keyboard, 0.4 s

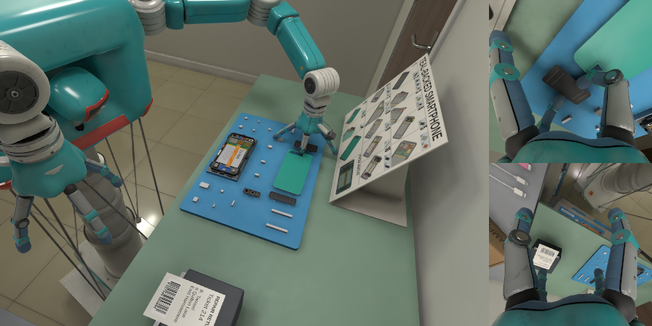R -230 368 256, 0 100 0, 59 0 81, 126, tips 0 -73 123, 72 0 123, 0 72 123, -72 0 123. L 218 576 664, 1 100 -1, -34 0 -94, 27, tips 0 21 111, 92 0 111, 0 -20 111, -92 0 112. Camera 592, 4 70 71, 100 -6 0

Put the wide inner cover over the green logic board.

L> a25 r31 s1 x2 index -3 0 3 ring 4 0 2
